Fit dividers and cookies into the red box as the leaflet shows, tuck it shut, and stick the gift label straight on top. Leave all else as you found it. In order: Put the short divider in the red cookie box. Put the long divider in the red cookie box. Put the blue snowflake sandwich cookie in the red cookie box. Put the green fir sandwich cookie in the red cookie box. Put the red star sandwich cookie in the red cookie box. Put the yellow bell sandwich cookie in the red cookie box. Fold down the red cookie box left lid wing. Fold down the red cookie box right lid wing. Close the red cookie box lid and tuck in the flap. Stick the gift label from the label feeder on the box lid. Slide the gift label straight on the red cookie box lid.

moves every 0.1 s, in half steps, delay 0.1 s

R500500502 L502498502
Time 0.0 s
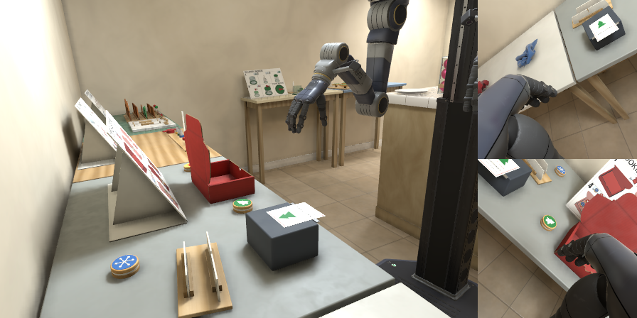C517 R551550490500600500416500446096t515488623i521606624m504606625r487607622l472604602e620545545 L620526411500600500584500554096t515512623i521394624m504394625r487393622l472396602e703521408

R502498500
R502494488498500500500
R502490469496498499500 L500500502
R503486449494496497500
R507480430492496497500e455488478
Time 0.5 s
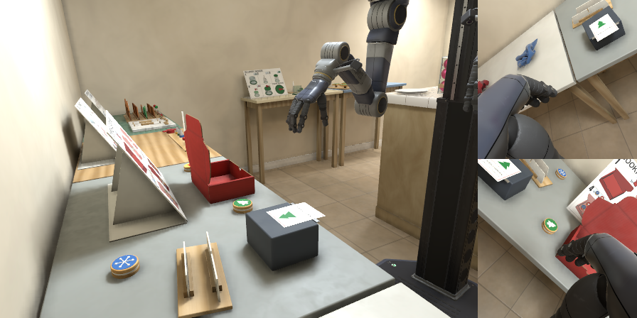C517 R551549486501600499416500445096t515488623i521606624m504606625r487607622l472604602e618544543 L620526411500600500584500554096t515512623i521394624m504394625r487393622l472396602e703521408

R511472416491496495500e442484473
R514468407493496495500e435476466
R517464401496496497500e432468459
R521462400496498499500e429462455
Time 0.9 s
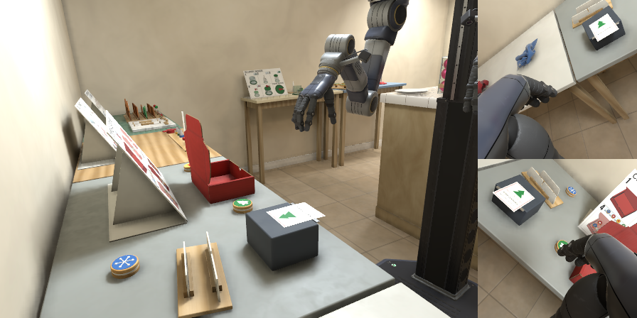C517 R553544468504600494418500443096t515488623i521606624m504606625r487607622l472604602e606541537 L620526411500600500584500554096t515512623i521394624m504394625r487393622l472396602e703521408

R522460404e429454453
R521460413500504502500e431446453
R516462421501508504500e437438452
R509462432501512506500e441434453
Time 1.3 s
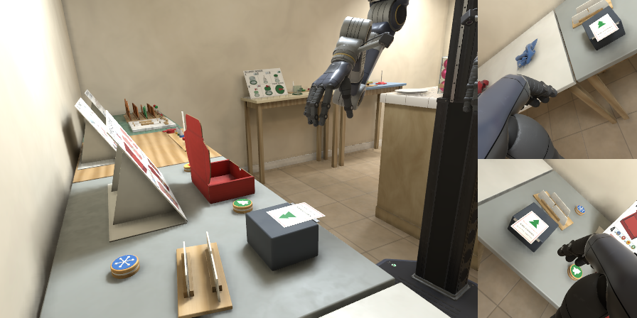C517 R557535446504600493418500443096t515488623i521606624m504606625r487607622l472604602e591531527 L620526411500600500584500554096t515512623i521394624m504394625r487393622l472396602e703521408

R503462443501514510500e448432456
R498464454502516512500e456434459
R491464465502518512500e465436464
R486466474500516512500e472442471
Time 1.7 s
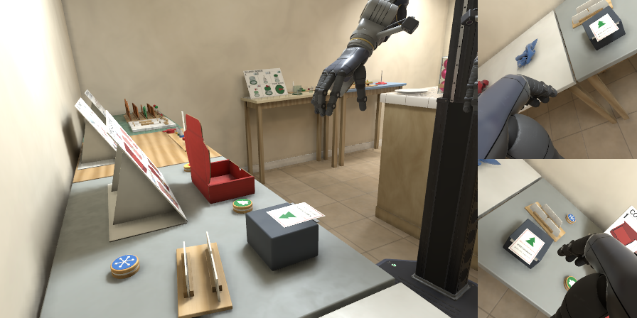C517 R557527433497600495412495452096t515488623i521606624m504606625r487607622l472604602e579516517 L620526411500600500584500554096t515512623i521394624m504394625r487393622l472396602e703521408

R485468482497514510500e479450479
R487474490497512508500e486462484
R491482495499508506500e490474489
R496490499499504504500e495486495
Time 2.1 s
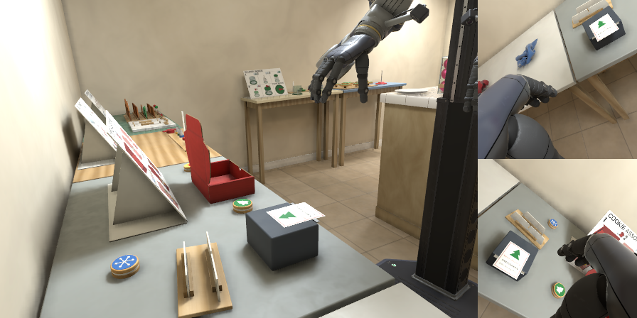C517 R554521428489599495408488462096t515488623i521606624m504606625r487607622l472604602e574505512 L620526411500600500584500554096t515512623i521394624m504394625r487393622l472396602e703521408

hold
hold
hold
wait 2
R503498506
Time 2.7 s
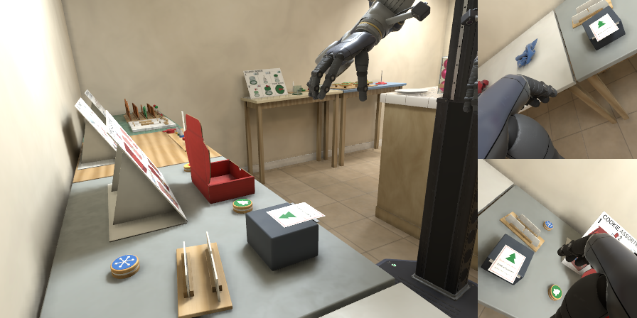C517 R553520427487599495408486464096t515488623i521606624m504606625r487607622l472604602e574503512 L620526411500600500584500554096t515512623i521394624m504394625r487393622l472396602e703521408

hold
R501498506
hold
hold
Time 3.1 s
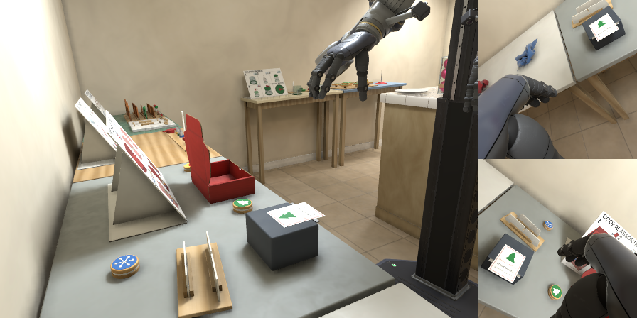C517 R553520428487599495408486464096t515488623i521606624m504606625r487607622l472604602e574503512 L620526411500600500584500554096t515512623i521394624m504394625r487393622l472396602e703521408

hold
Re490486501
Re480472505
Re477466507 L501498504
Re481468507
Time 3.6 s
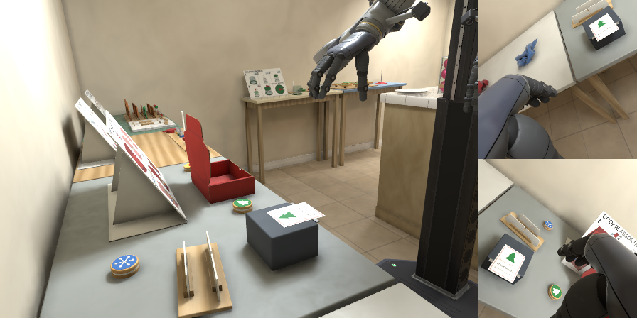C517 R553520427487599495408486464096t515488623i521606624m504606625r487607622l472604602e572501513 L620526411500600500584500554096t515512623i521394624m504394625r487393622l472396602e703521408

hold
hold
hold
B501500500
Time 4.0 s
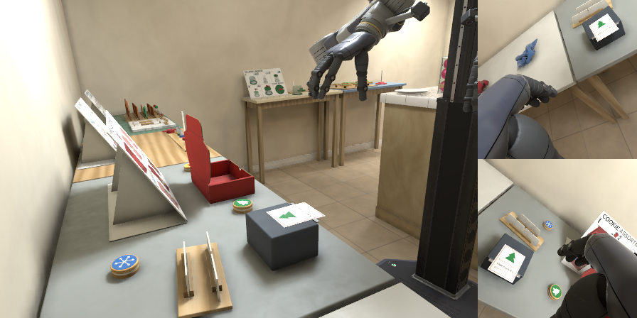C517 R553520428487599495408486464096t515488623i521606624m504606625r487607622l472604602e569497514 L620526411500600500584500554096t515512623i521394624m504394625r487393622l472396602e703521408

B506501499
B512502497
B519504495
B526505493
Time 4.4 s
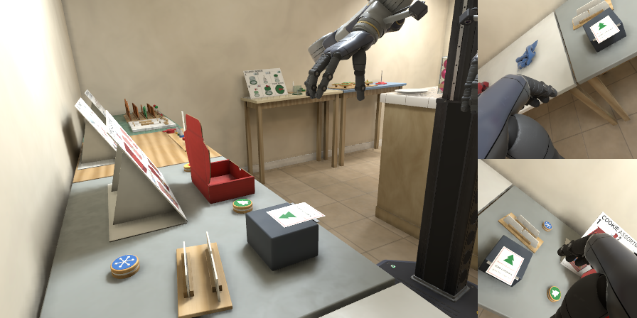C517 R551519426486599495408485465096t515488623i521606624m504606625r487607622l472604602e567497512 L617526409500600500584500554096t515512623i521394624m504394625r487393622l472396602e701521406

B533506491
B538507490
B543507489
B547508489
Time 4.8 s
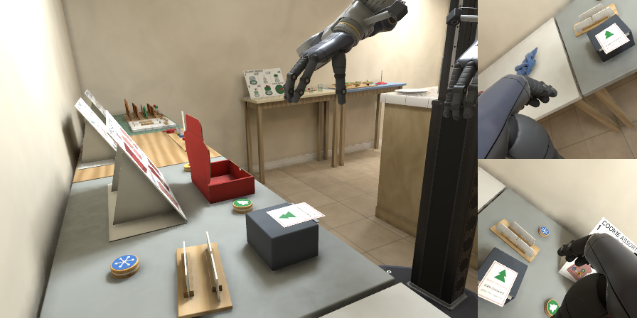C517 R536520419487599495407486467096t515488623i521606624m504606625r487607622l472604602e557497505 L602526400500600500586500551096t515512623i521394624m504394625r487393622l472396602e687521396

B550509488
B552509486
B555509486
B556510486
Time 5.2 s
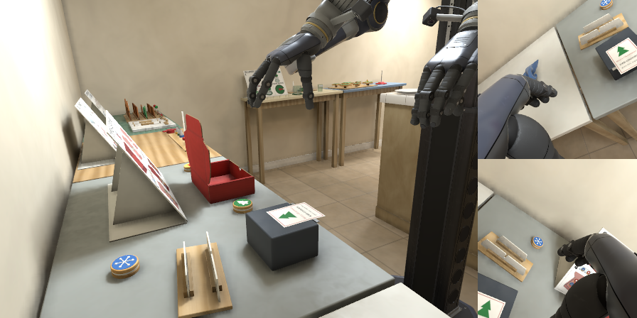C517 R516520409486599496405486471096t515488623i521606624m504606625r487607622l472604602e540497495 L581526388500600500588500548096t515512623i521394624m504394625r487393622l472396602e667521381

B556510486
B555509486
B554509486
B551509487
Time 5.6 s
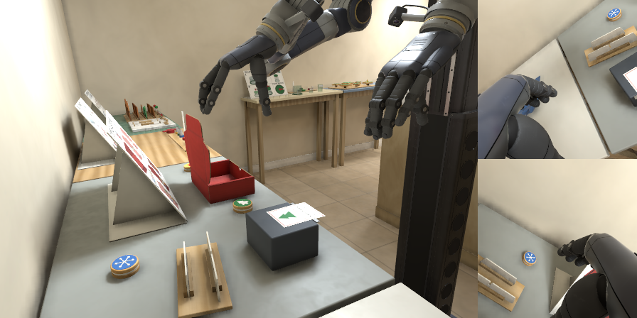C517 R493520399486599497404486475096t515488623i521606624m504606625r487607622l472604602e521497484 L557526375500600500590500544096t515512623i521394624m504394625r487393622l472396602e642521365

B548509488
B543508489
B539507490
B533506491
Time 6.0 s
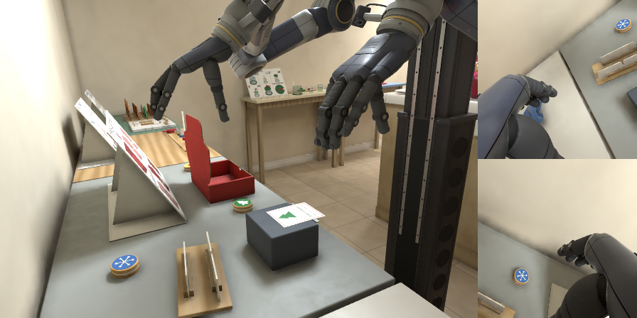C517 R473520392486599497403486479096t515488623i521606624m504606625r487607622l472604602e504497476 L536527365500600500591499541096t515512623i521394624m504394625r487393622l472396602e621521351

B528505493
B521504495
B515502496
B507501498
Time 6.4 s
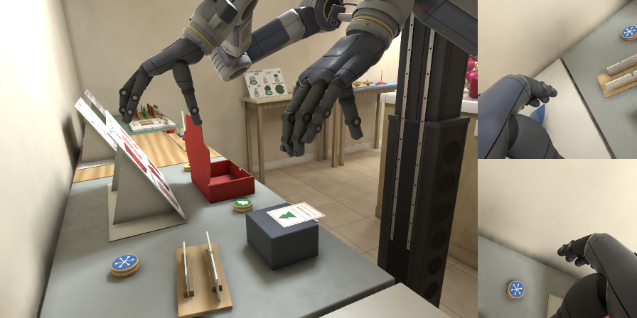C517 R462520388486599497403486480096t515488623i521606624m504606625r487607622l472604602e493497471 L525526361500600500592499539096t515512623i521394624m504394625r487393622l472396602e608521344

hold
hold
hold
hold
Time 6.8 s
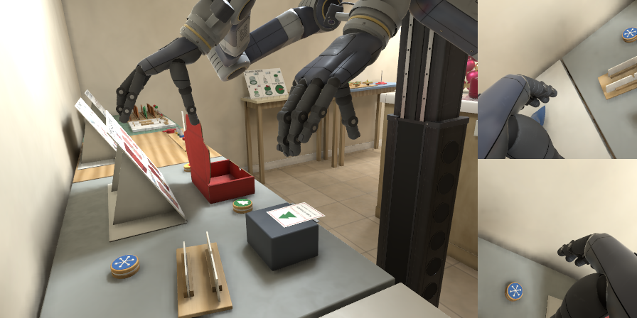C517 R462519388486599497403486481096t515488623i521606624m504606625r487607622l472604602e492497470 L525526361500600500592500539096t515512623i521394624m504394625r487393622l472396602e606521343

hold
hold
hold
hold
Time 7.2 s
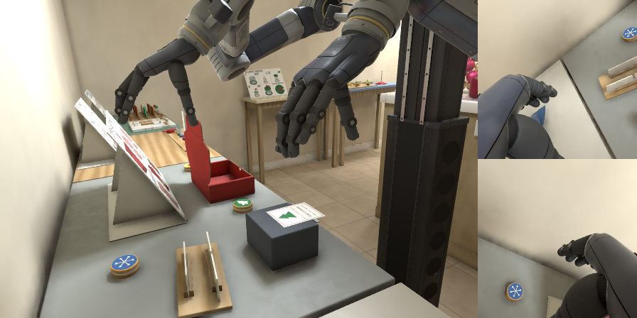C517 R461520388486599497403486481096t515488623i521606624m504606625r487607622l472604602e492497470 L524526360500600500592500539096t515512623i521394624m504394625r487393622l472396602e606521343

hold
hold
R500502502 L500502502
R500512502e500512500 L500512502e498512498
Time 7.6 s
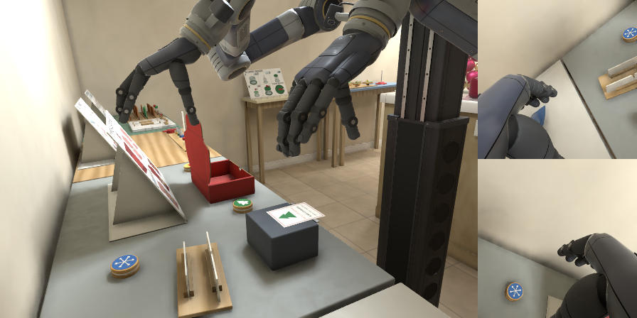C517 R462520388486599497403486481096t515488623i521606624m504606625r487607622l472604602e492497470 L524526360500600500592500539096t515512623i521394624m504394625r487393622l472396602e606521343

R501526504e500526500 L501524504e498526498
R501536504e500538500 L503536504e498536500
R502544502e502544500 L502546502e503544504
R502550502e502548500 L500550502e503548506
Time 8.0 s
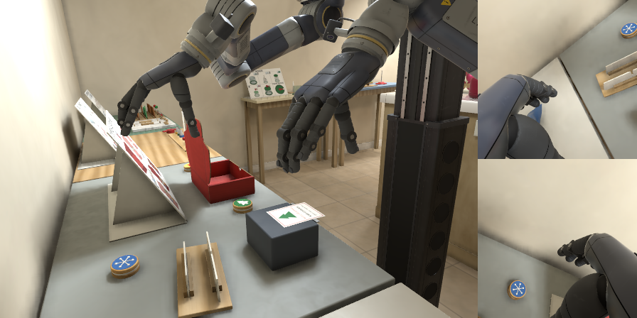C517 R462528388486599497403486481096t515488623i521606624m504606625r487607622l472604602e492505470 L524535360500600500592500539096t515512623i521394624m504394625r487393622l472396602e606529344

R503544504e500544500 L500542502e498544502
R501542504e500542500 L502542502e500542500
R501540504e500542500 L503542504e500542498
R503540504e500542498 L501540504e496540499
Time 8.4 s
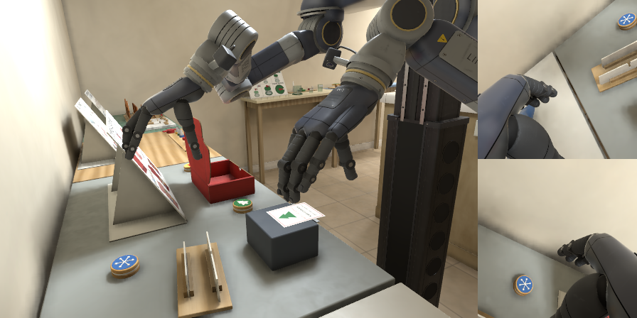C517 R461537388486599497403486481096t515488623i521606624m504606625r487607622l472604602e492512470 L524544360500600500592500539096t515512623i521394624m504394625r487393622l472396602e607536344

R502538502e500540498 L501536504e496538499
R500536502e500538498 L502536502e498538498
R500538502e500540500 L502538502e498540498
R503540504e500542500 L500540502e498540498
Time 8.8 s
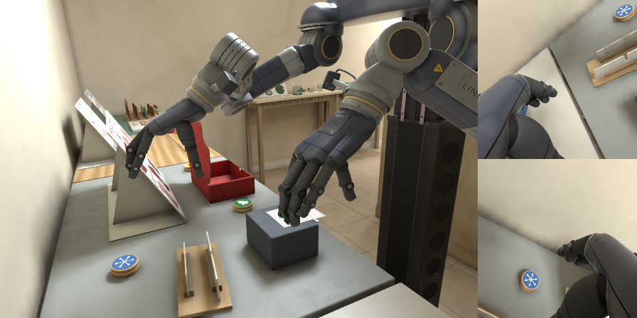C517 R462546388486599497403486481096t515488623i521606624m504606625r487607622l472604602e492521470 L524552360500600500592500539096t515512623i521394624m504394625r487393622l472396602e607545344

R503540504e500540500 L501540504e498540498
R501536504e500538498 L503536504e496538497
R500526502e497534496 L502526502e491534491
R500514502e499520496 L500514502e491520493
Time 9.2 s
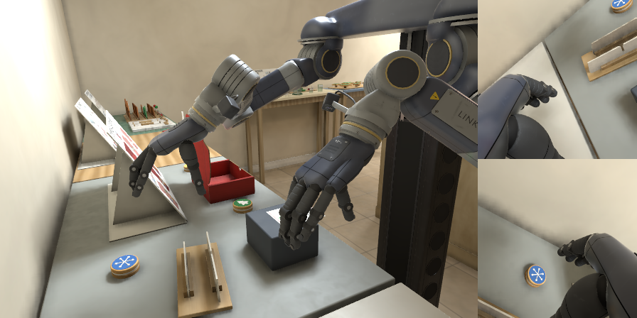C517 R462555388486599497403486481096t515488623i521606624m504606625r487607622l472604602e492532470 L524561360500600500592500539096t515512623i521394624m504394625r487393622l472396602e606556343

hold
hold
hold
R503500504
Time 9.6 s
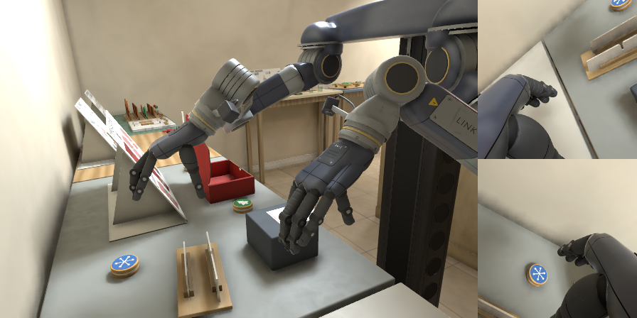C517 R462555388486599497403486481096t515488623i521606624m504606625r487607622l472604602e492532470 L524562360500600500592500539096t515512623i521394624m504394625r487393622l472396602e605557343

hold
hold
Li501500500r500508501l500501501
Li502500500m501500500r500538496l502520507
Li502500500m502500500r502563471l505552498
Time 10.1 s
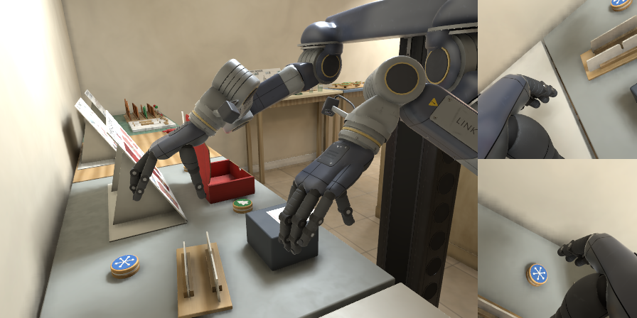C517 R462555388486599497403486481096t515488623i521606624m504606625r487607622l472604602e492533470 L524562360500600500592500539096t515512623i522395624m504394625r487398622l472397603e605557343

Lr502554450l507563471
Lr502527451l505542452
Lr501505473l502513461
Ll500500482
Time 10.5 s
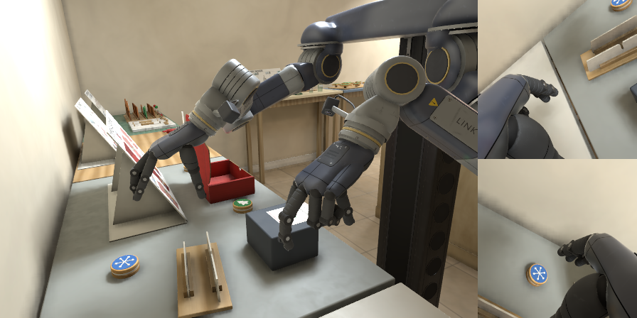C517 R462555388486599497403486481096t515488623i521606624m504606625r487607622l472604602e492533470 L524562360500600500592500539096t515512623i523394624m506394625r490460569l478462565e605557343

Lr501500498
Lr500500498l501500498
Ri501500500r500492501l500499501
Ri502500500m501500500r500462496l502480507
Rm502500500r502437471l505448498
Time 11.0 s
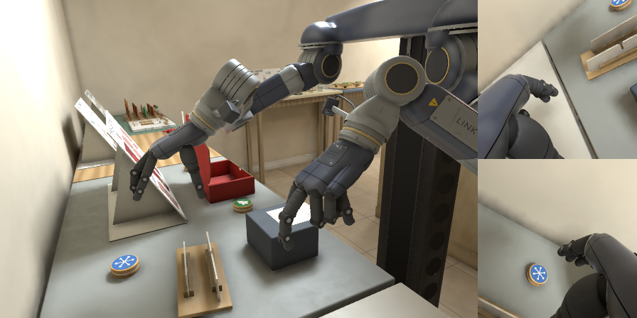C517 R462556388486599497403486481096t515488623i521606624m504606625r487605622l472604602e492533470 L524562360500600500592500539096t515512623i523394624m506394625r490460566l479461560e605557343

Ri502500500m502500500r502446450l507437471
Rr502473451l505458452
Rr501495473l502486464
Rl500500482
